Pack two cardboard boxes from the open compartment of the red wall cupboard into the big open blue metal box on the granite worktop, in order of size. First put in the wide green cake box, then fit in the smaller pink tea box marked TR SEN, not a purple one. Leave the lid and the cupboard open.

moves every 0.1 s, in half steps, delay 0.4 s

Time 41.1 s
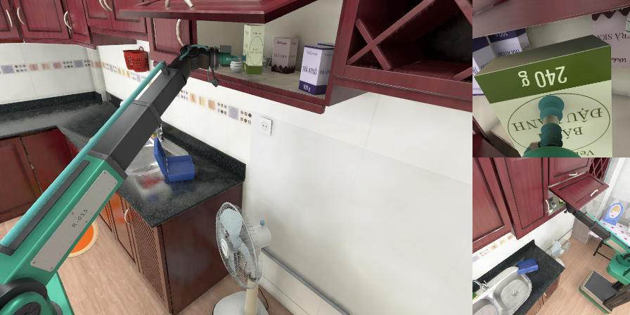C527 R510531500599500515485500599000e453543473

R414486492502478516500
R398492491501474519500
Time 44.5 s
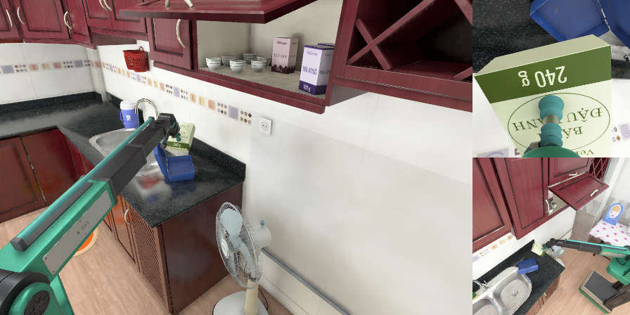C527 R428648574507579561401499513000e420611521

R482578574479478498500
R483572569479480498500
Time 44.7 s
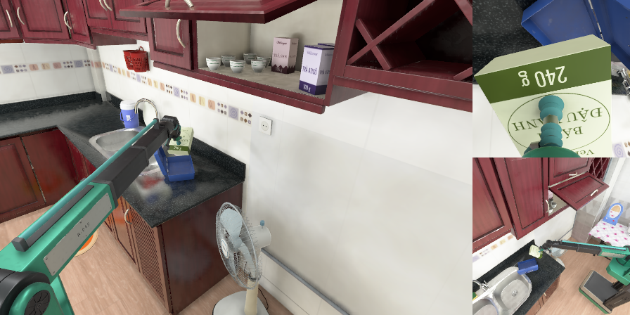C527 R426656582502583556400499505000e420617530

R484564560482482498500
R485556555483482497500
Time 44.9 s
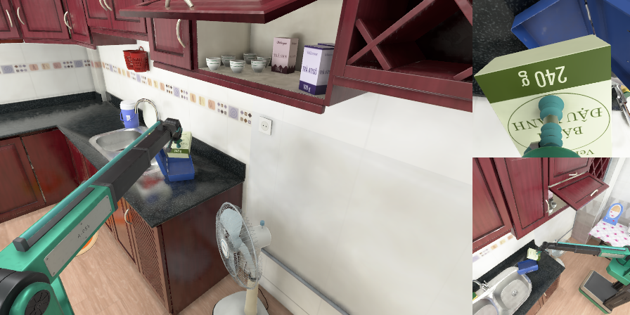C527 R423665590498587550400500496000e420623541

R488548545485486496500
R489542540486488498500
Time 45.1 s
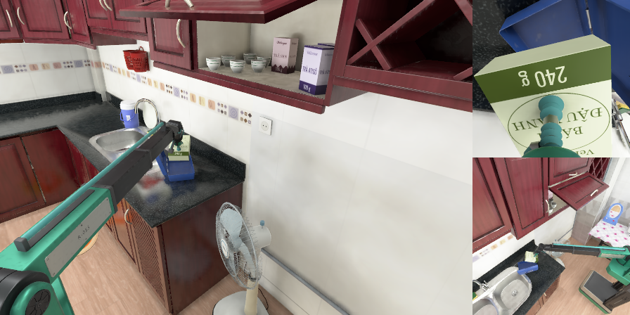C527 R422673597495590543401500489000e420629552

R492536533489490498500
R492530530490490497500
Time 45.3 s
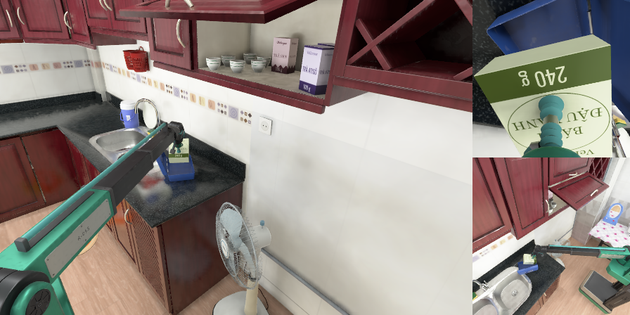C527 R420680604493593535402500481000e420633561

R496516518
R497506507
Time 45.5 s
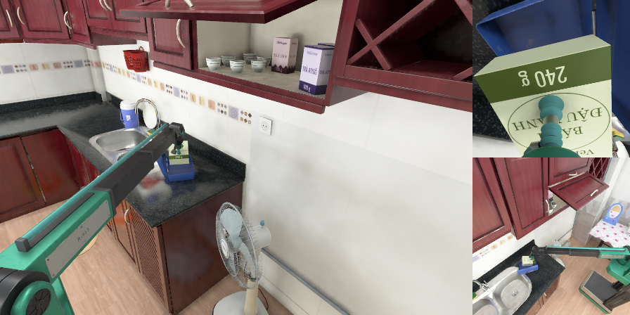C527 R419684607493595531402500479000e419637567

hold
hold
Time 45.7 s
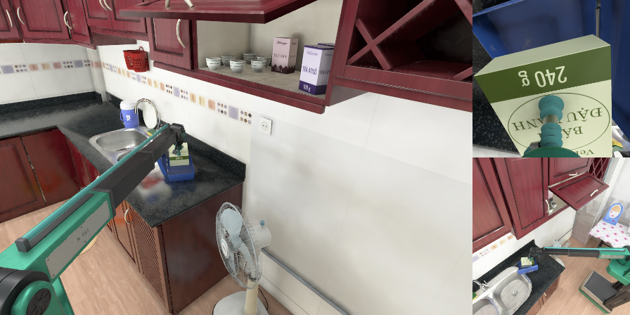C527 R418687611493596528403500475000e418639572

R498514504
R496528508
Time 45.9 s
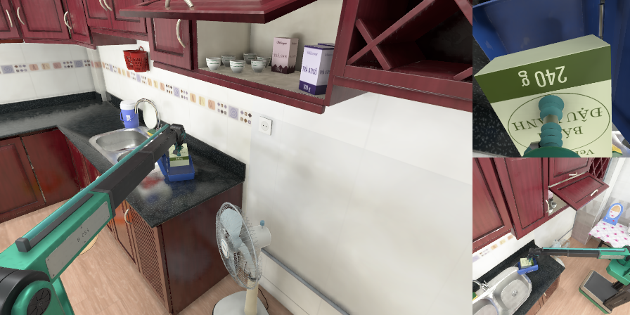C527 R418688612493596527403500474000e418640574

R495538511
R495538511
